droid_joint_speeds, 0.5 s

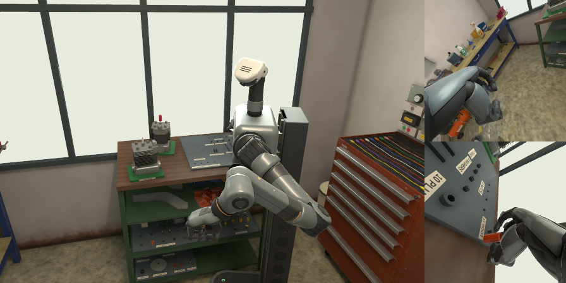R joints -23 55 60 40 91 -56 -103, 115 -891 31, 10 -48 -87, 99 -1 12, 14, tips 17 25 108, 26 67 109, 6 44 75, -13 40 67. L joints -47 36 78 139 98 -93 -20, 216 511 284, 0 0 -100, -98 19 0, 10, tips 18 -28 107, 26 -65 109, 6 -44 75, -13 -40 67. Torso joints 727. Camera 150 1247 957, 5 -90 -43, -100 -7 2

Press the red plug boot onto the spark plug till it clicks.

[0.00, 0.00, 0.00, 0.00, 0.00, 0.00, 0.00, 0.95, 0.000, 0.012, 0.001, -0.001, -0.019, -0.001, 0.000, 0.000, 0.000, 0.000, 0.000, 0.000, 0.00, 0.00, 0.00, 0.00, 0.00, 0.00, 0.00, 0.89, 0.000, 0.000, 0.000, 0.000, 0.000, 0.000, 0.000, 0.000, 0.000, 0.000, 0.000, 0.000, 0.000]
